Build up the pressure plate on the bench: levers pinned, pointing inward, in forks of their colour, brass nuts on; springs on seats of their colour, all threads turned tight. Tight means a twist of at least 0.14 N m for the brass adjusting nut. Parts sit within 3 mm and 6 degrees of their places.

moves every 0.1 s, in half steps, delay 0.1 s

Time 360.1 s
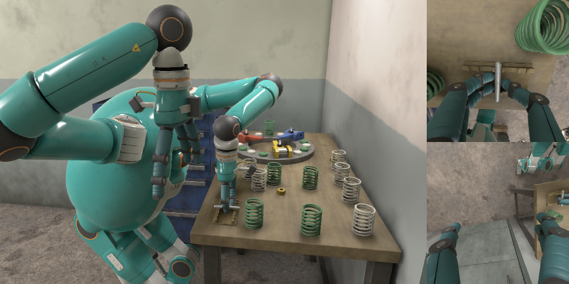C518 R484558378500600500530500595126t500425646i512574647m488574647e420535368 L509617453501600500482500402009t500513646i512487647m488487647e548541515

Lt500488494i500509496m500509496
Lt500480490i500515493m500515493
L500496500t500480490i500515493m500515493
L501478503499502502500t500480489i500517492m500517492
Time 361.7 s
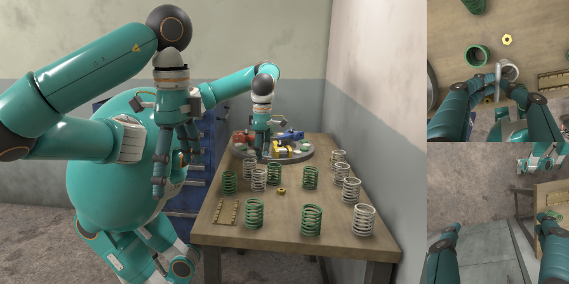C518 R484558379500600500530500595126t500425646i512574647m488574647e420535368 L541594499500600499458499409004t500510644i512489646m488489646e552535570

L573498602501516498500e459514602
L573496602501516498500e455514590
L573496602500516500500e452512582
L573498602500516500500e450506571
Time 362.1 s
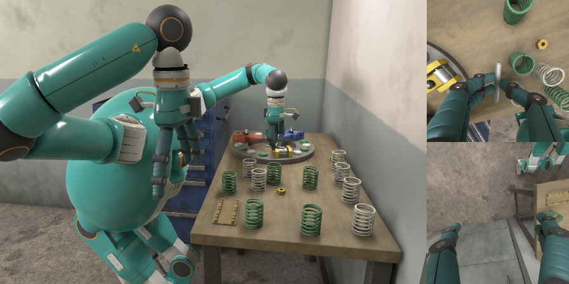C518 R484558378500600500530500595126t500425646i512574647m488574647e419535368 L557594521501600499447499415004t500510644i512489646m488489646e544538593

L572498604503518499500
L572498604503518499500
L573496602501516498500
L573498602501516498500
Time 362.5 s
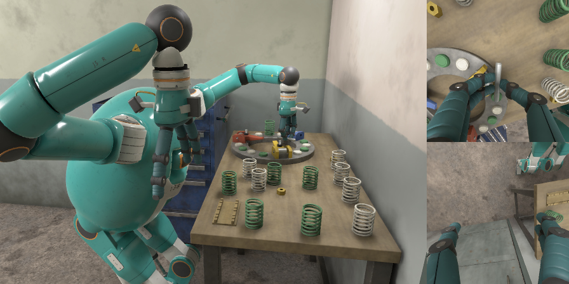C518 R484558378500600500530500595126t500425646i512574647m488574647e420535368 L573593544500600499437499422004t500510644i512489646m488489646e533540606

L573498602501516498500
L573498602500516500500
L572498604500516500500t500481490i500517493m500516493
L573500602501516498500
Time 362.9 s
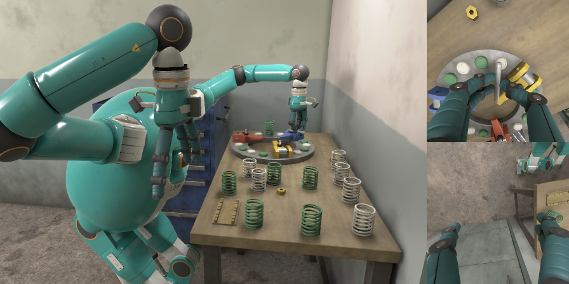C518 R484558378500600500530500595126t500425646i512574647m488574647e420535368 L589593566500600498429499430004t500510644i512489646m488489646e529542612

L573504602501514498500e512504492
L572516600503514499500e519504484
L567528594503514499500
L550554570501512498500t500482491i500516492
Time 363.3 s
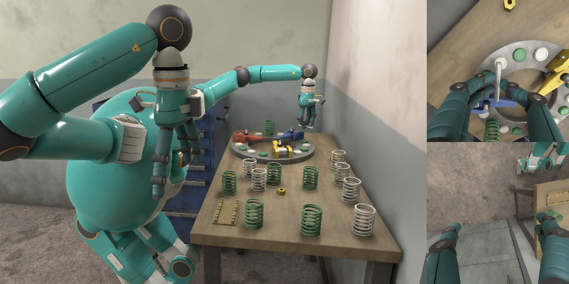C518 R484558378500600500530500595126t500425646i512574647m488574647e419535368 L604595589501600498422499438004t500510644i512489646m488489646e531543610

L532572546501510498500
L516566521
L505546504
L500522500t500483491i500515493m500515493
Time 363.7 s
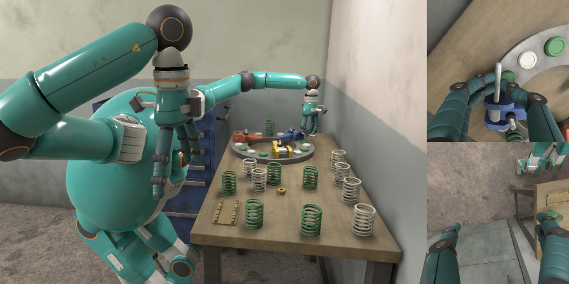C518 R484558379500600500530500595126t500425646i512574647m488574647e420535368 L610608597501600498418499442004t500510644i512489646m488489646e535548607

L500506500
hold
L501500498
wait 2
L497496501
L497494501500498500500
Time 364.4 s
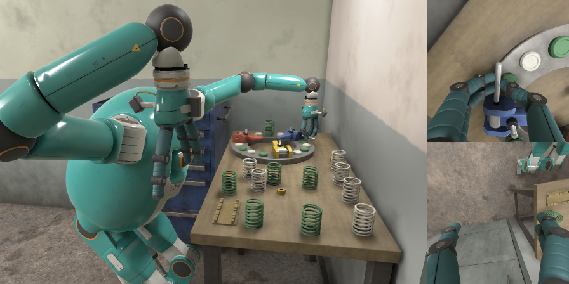C518 R484558378500600500530500595126t500425646i512574647m488574647e420535368 L610610597501600498419500442004t500510644i512489646m488489646e535549607

L497498503
L496502505
L496504505
L498504506
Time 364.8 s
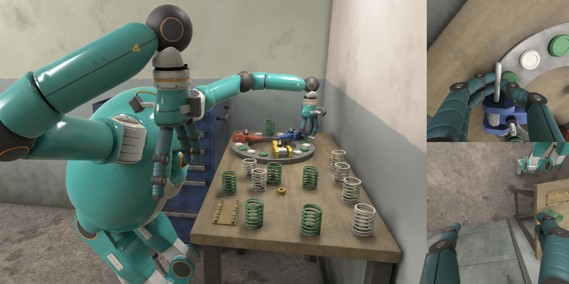C518 R484558378500600500530500595126t500425646i512574647m488574647e420535368 L609610598501600498419500441004t500510644i512489646m488489646e535548608

L496502505
L495500507
L495498509
L492498510
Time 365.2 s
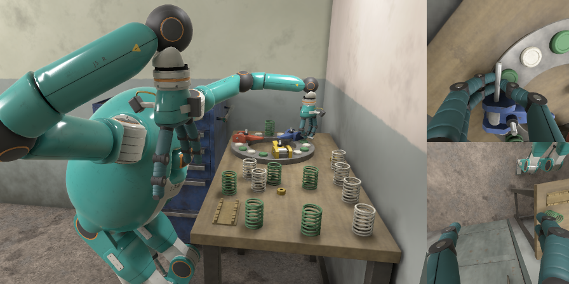C518 R484558378500600500530500595126t500425646i512574647m488574647e420535368 L609610599501600498419500441004t500510644i512489646m488489646e534548609

L492500510
L492500510
hold
L499498502
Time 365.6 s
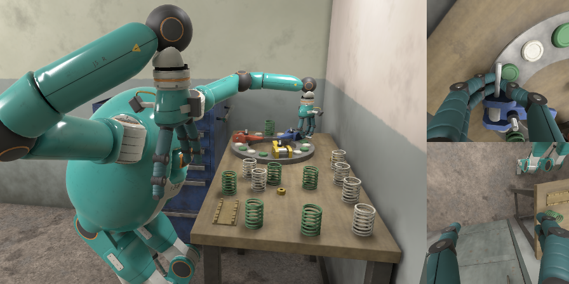C518 R484558378500600500530500595126t500425646i512574647m488574647e420535368 L607610601501600498419500441004t500510644i512489646m488489646e532548610

hold
hold
Lt500487494i500512495m500512496
L497500501t500495498i500504498m500504498
Lt500501500i500499500m500499500
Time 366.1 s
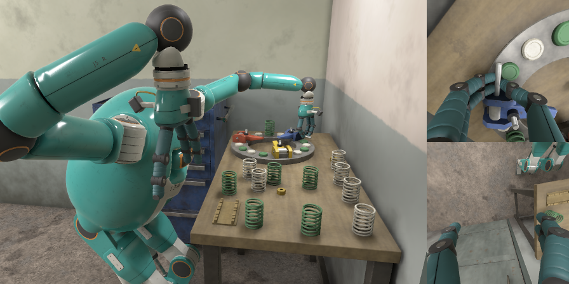C518 R484558378500600500530500595126t500425646i512574647m488574647e420535368 L607610602501600498419500441004t500510644i512489646m488489646e532548610

Lt500502500i500498500m500498500
Lt500503500i500497500m500497500
hold
L503500499
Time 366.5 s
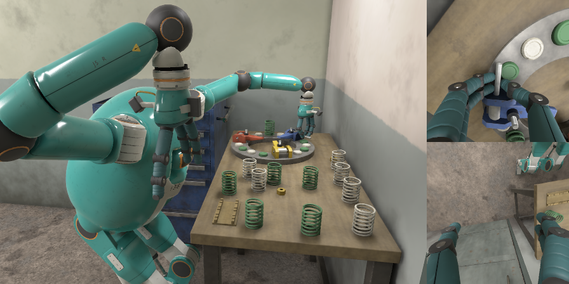C518 R484558378500600500530500595126t500425646i512574647m488574647e420535368 L607610602501600498419500441009t500513645i512487646m488486646e532548611

L503500497t500502500
L509500488t500502500i500499500
L515500476i500499500m500499500
L527500461502502501500t500502500
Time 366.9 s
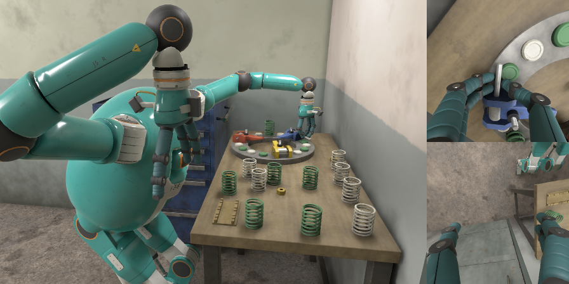C518 R484558379500600500530500595126t500425646i512574647m488574647e420535368 L608610601501600498419500441013t500515645i512485646m488485646e533548610

L533500453
L527502450502500501500i500499500
L516502457502500501500
L500504470502502501500
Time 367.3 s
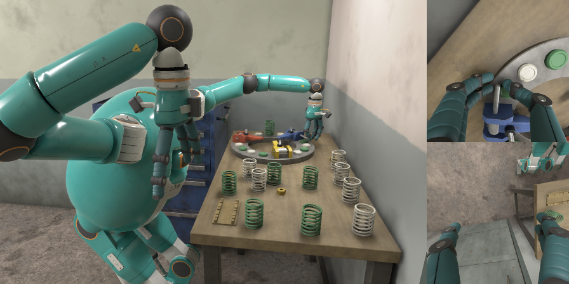C518 R484558378500600500530500595126t500425646i512574647m488574647e420535368 L613610591501600499419500442015t500517645i512485646m488484646e539550603

L489506483
L488504498
L492500505
L492500510
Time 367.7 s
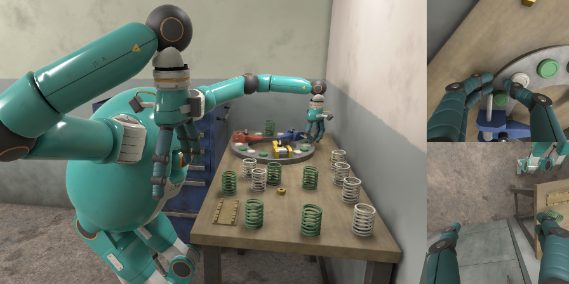C518 R484558378500600500530500595126t500425646i512574647m488574647e420535368 L612611587500600500418500443016t500517645i512484646m488484646e539550603

L491500512
L491498514
L490496515
L487496518
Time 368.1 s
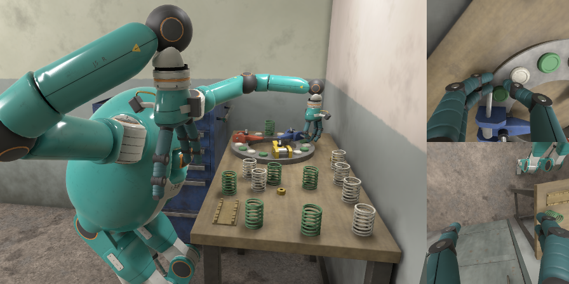C518 R484558378500600500530500595126t500425646i512574647m488574647e420535368 L611611590500600500418500443016t500517645i512484646m488484646e538549605

L483498523
L483498523
L485500522
L486500520
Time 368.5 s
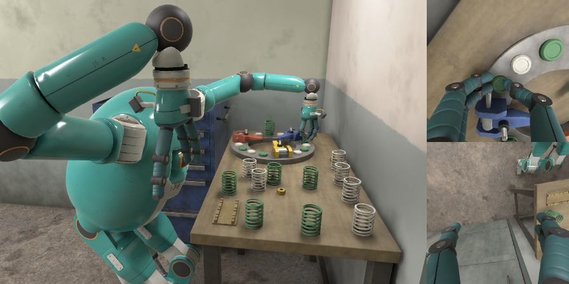C518 R484558378500600500530500595126t500425646i512574647m488574647e420535368 L607610594500600500418500442016t500517645i512484646m488484646e534548609

L488500521
L490500515
L492500510
L495500509
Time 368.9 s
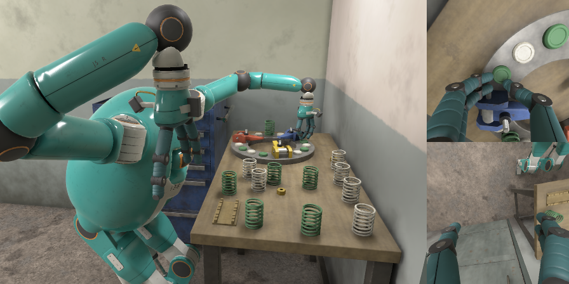C518 R484558378500600500530500595126t500425646i512574647m488574647e420535368 L605610598500600500418500443016t500517645i512484646m488484646e531548611

L496500505
hold
L500500500
hold
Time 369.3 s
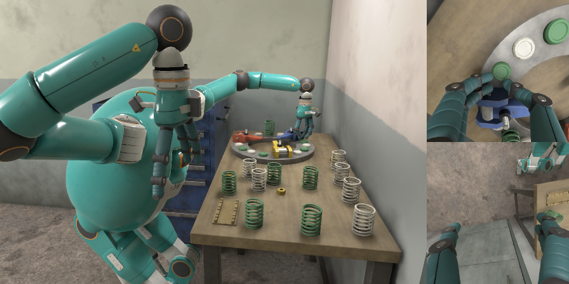C518 R484558378500600500530500595126t500425646i512574647m488574647e420535368 L604610599500600500418500443016t500517645i512484646m488484646e530547612

hold
L501492496t500505500i500495500m500495500
L505482493t500510500i500490500m500490500
L505466493
L504454495500494500500
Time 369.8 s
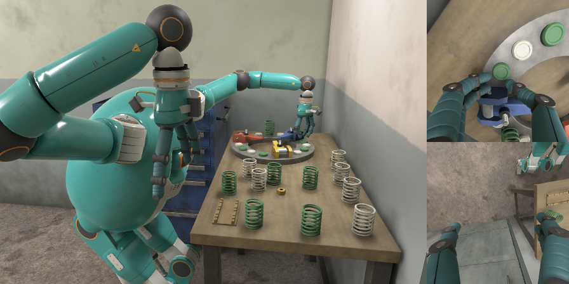C518 R484558378500600500530500595126t500425646i512574647m488574647e420535368 L604608599500600500418500443023t500521645i512480646m488481646e531547612

L508458486500464500500e511486487
L512472473500434500500e515488482
L514488463500414500500
L515500461500406500500
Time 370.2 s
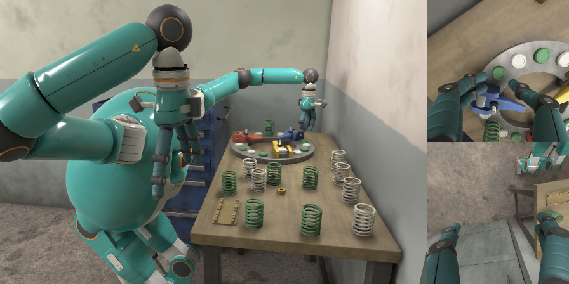C518 R484558378500600500530500595126t500425646i512574647m488574647e420535368 L606600594500600499442500419036t500527645i512474646m488474646e532545609

L516506463500404500500
L515506465500404500500
L513506466500402500500
L513508466501402498500
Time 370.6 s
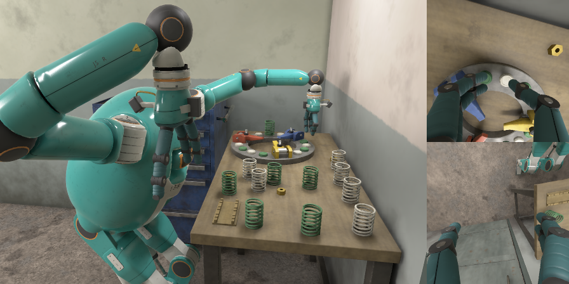C518 R484558378500600500530500595126t500425646i512574647m488574647e420535368 L610601586500600499510499400036t500527645i512474646m488474646e537546605

L515508467503404499500e514496480
L513508466500404500500
L512506468500402500500
L513508471500402500500
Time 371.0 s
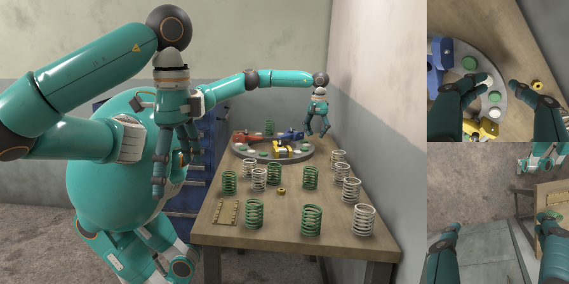C518 R484558378500600500530500595126t500425646i512574647m488574647e420535368 L612602580500600500567500425036t500527645i512474646m488474646e540545601

L513508471500402500500
L511508470501402498500
L512508468501404498500
L512508468500404500500e516496474
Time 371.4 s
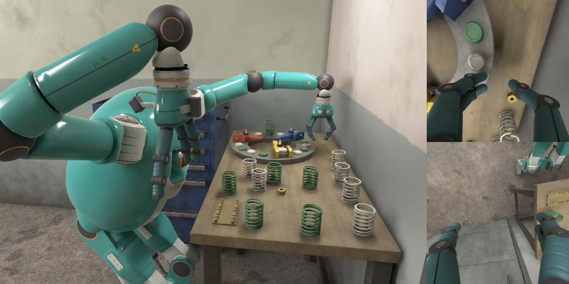C518 R484558378500600500530500595126t500425646i512574647m488574647e420535368 L615604573500600500600500498036t500527645i512474646m488474646e544547597

L514510469500402500500
L514508469501402498500
L512508468500404500500
L512508468500404500500
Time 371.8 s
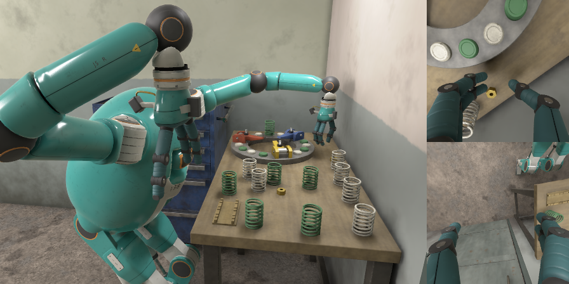C518 R484558378500600500530500595126t500425646i512574647m488574647e420535368 L618606566500600500576500565036t500527645i512474646m488474646e547547591

L515510467501402498500
L515512465501402498500
L513514464500404500500
L513514464500406500500
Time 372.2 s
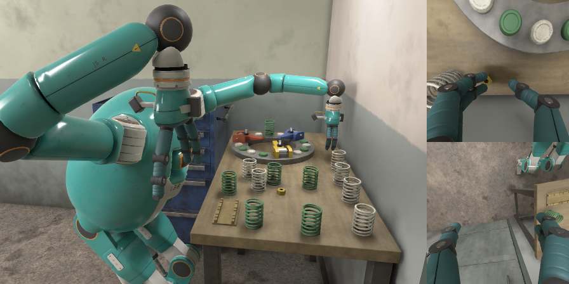C518 R484558378500600500530500595126t500425646i512574647m488574647e420535368 L621608558500600500514500599036t500527645i512474646m488474646e551548585

L514518469501412498500e512502468
L512520474501424498500
L506512485498456499500
hold
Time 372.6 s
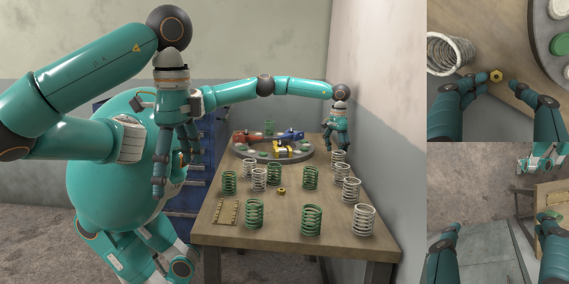C518 R484558378500600500530500595126t500425646i512574647m488574647e420535368 L624612552500600500456500590036t500527645i512474646m488474646e554549578

L500500500500498500500
hold
hold
L500518500500504500500t500498500i500502500m500502500
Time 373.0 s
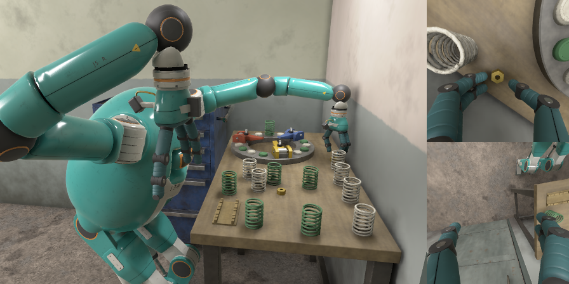C518 R484558378500600500530500595126t500425646i512574647m488574647e420535368 L624612552500600500454500589036t500527645i512474646m488474646e554549578

L500534500500508500500t500494499i500505499m500505499
L500536500t500498500i500502500m500502500
L500528500t500492498i500506498m500506498
L500516500t500502501i500499501m500499501
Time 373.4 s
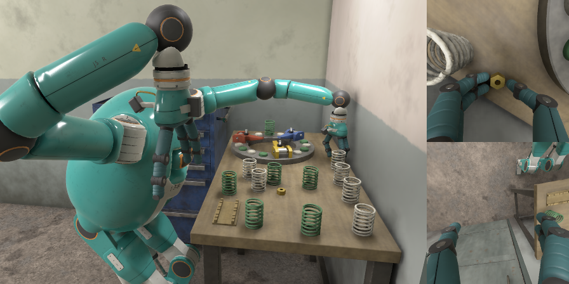C518 R484558378500600500530500595126t500425646i512574647m488574647e420535368 L624618552500600500457500590029t500523645i512477646m488477646e554552578

hold
hold
hold
Lt500496500i500505500m500505500
Lt500495500
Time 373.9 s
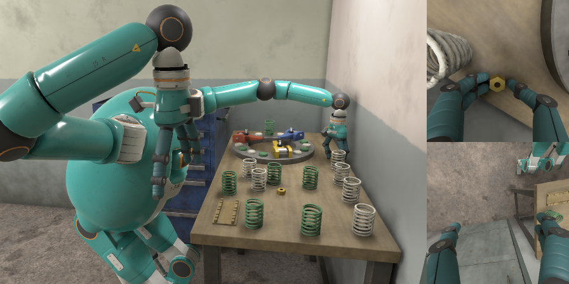C518 R484558378500600500530500595126t500425646i512574647m488574647e420535368 L624620552500600500457500590031t500525645i512476647m488477647e554553578

Li500506500m500506500
Lt500496500i500504500
Lt500488496i500509497m500509497
Lt500477489i500518492m500518492
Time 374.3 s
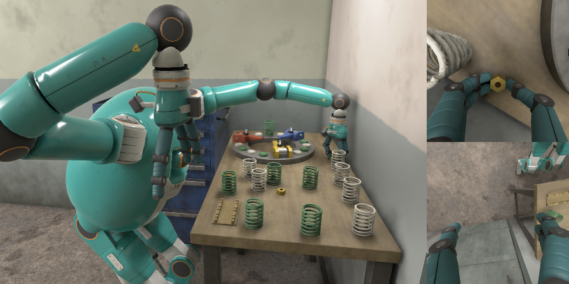C518 R484558378500600500530500595126t500425646i512574647m488574647e420535368 L624620552500600500457500590022t500521646i512481647m488481647e554553578

L495492507t500473486i500521490m500522490
L488480521501496498500t500478489i500517493m500519492
L477464545501492498500t500479490i500515494
L463454569498488499500
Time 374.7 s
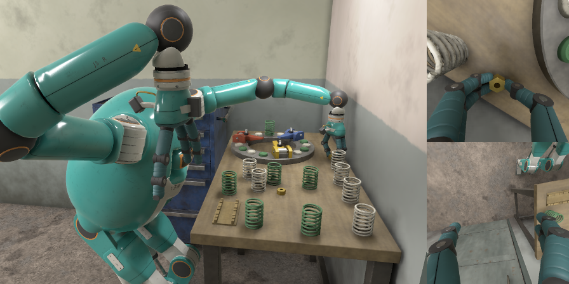C518 R484558378500600500530500595126t500425646i512574647m488574647e420535368 L622617555501600500455500589017t500518644i512484645m488482646e553551580

L452450587498484499500i500516494
L447450595498482499500
L446450599497480501500
L446452599499480502500
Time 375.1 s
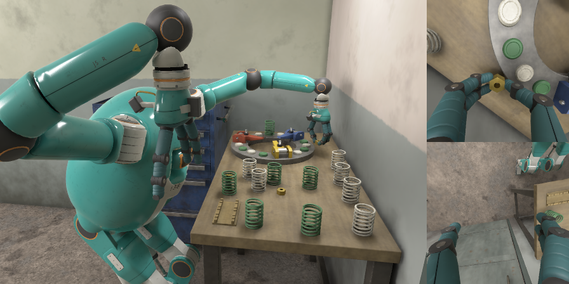C518 R484558379500600500530500595126t500425646i512574647m488574647e420535368 L612606574502600499445502583017t500518644i512484646m488482646e542545598

L445454601500480500500
L445456601500480500500
L446464597498482499500
L452474589500484500500
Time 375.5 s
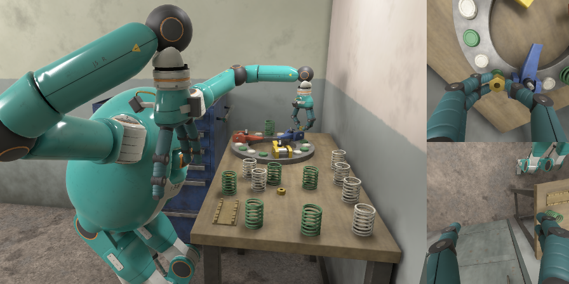C518 R484558378500600500530500595126t500425646i512574647m488574647e420535368 L599597596502600499433502574017t500518644i512484646m488482646e527541612

L462492571500488500500
L477510545500492500500
L488514521
L495508507
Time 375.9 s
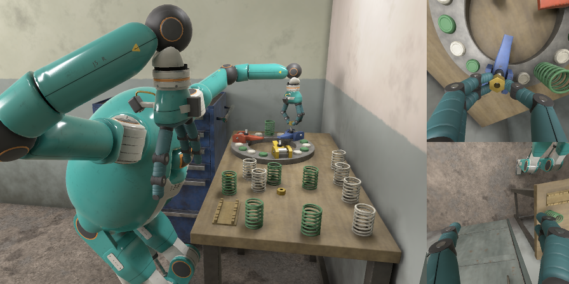C518 R484558379500600500530500595126t500425646i512574647m488574647e420535368 L592596609503600498427503568017t500518644i512484646m488482646e517541620

L499502502
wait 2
L501502498
L500506496500498500500
L500510496
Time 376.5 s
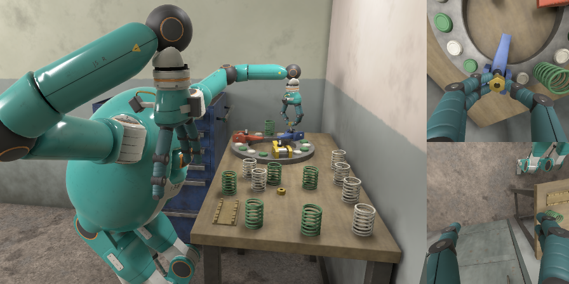C518 R484558378500600500530500595126t500425646i512574647m488574647e420535368 L592597609503600498427503568017t500518644i512484646m488482646e517541620

L501510498
L500510500
L500510500i500515494m500520491
L500510500
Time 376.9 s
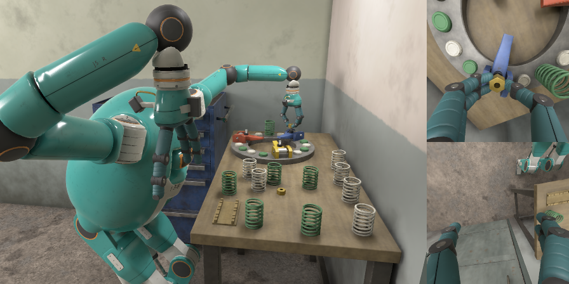C518 R484558378500600500530500595126t500425646i512574647m488574647e420535368 L592599609502600498426503568017t500518644i512484646m488482646e517542620

L500512500
L500510500
L500508500
hold
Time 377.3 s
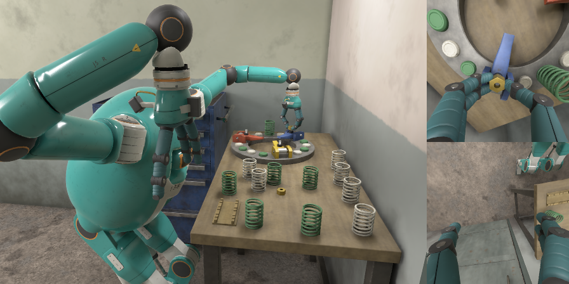C518 R484558378500600500530500595126t500425646i512574647m488574647e420535368 L592602609502600498426503568017t500518644i512484646m488482646e517542620

hold
L500500500499536502500
L500500500499574502500
L499500502499600502500
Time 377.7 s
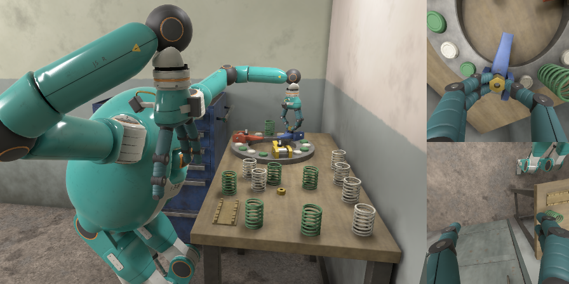C518 R484558379500600500530500595126t500425646i512574647m488574647e420535368 L592602609502600498434503575017t500518644i512484646m488482646e517542620

L501500503499612502500
L501500503499618502500
L502500501500620500500
L502500501500620500500
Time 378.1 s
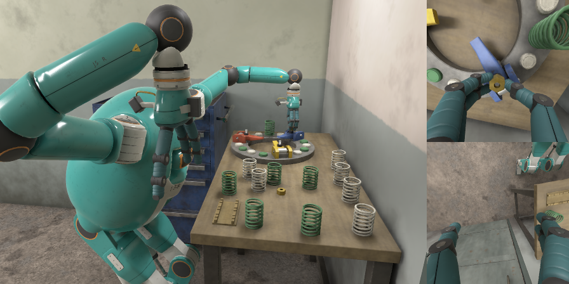C518 R484558378500600500530500595126t500425646i512574647m488574647e420535368 L592602609499600497507503600017t500518644i512484646m488482646e518542619

L502500501499620502500
L502500501499620502500
L502500501500620500500e504496495
L501500498500620500500
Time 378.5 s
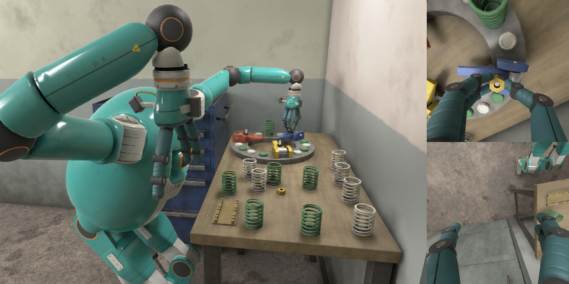C518 R484558378500600500530500595126t500425646i512574647m488574647e420535368 L593602609497600498576504565017t500518644i512484646m488482646e520543618

L501498498499620502500t500478490i500516494m500522491
L501500498499620502500
L501500498499620502500
L501498498499620502500
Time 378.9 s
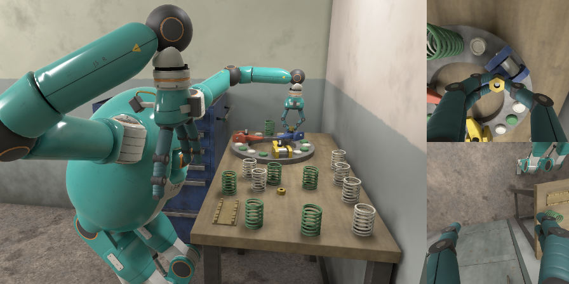C518 R484558379500600500530500595126t500425646i512574647m488574647e420535368 L593602609496600501598504482017t500517644i512484646m488482646e521542618

L501500498497620501500
L499500497498620499500
L499498497500620500500t500479490i500515494m500521490
L498500499499620502500
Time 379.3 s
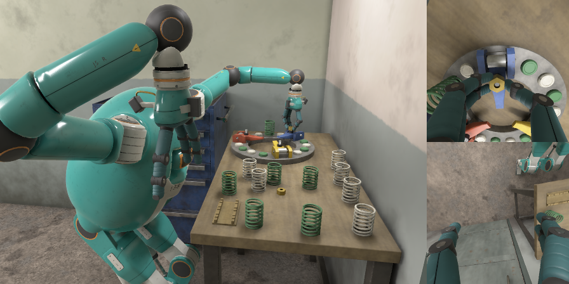C518 R484558378500600500530500595126t500425646i512574647m488574647e420535368 L593602609499600503538503407017t500517644i512484646m488482646e520543618

L498500499499620502500
L498498499499620502500
L498498499499620502500
L498500499497620501500
